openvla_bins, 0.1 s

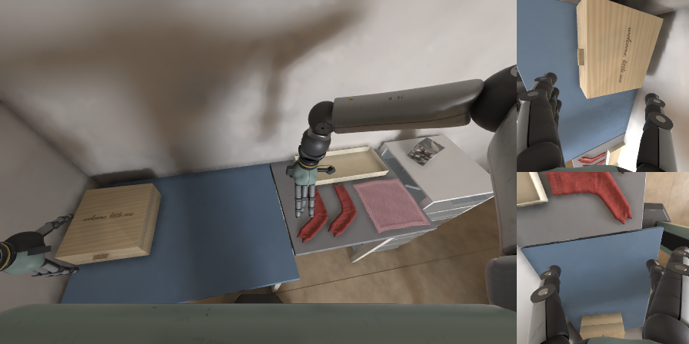R 137 67 692, -6 64 77, 11 77 -63, 126, tips 0 -76 145, 23 99 132, 0 74 147, -23 103 129. L -549 207 551, -6 20 98, -12 -97 19, 126, tips 0 76 145, 23 -74 147, 0 -75 147, -23 -74 147. Base. Head 0 52. Camera 1645, 0 -61 -79

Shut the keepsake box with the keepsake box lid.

done
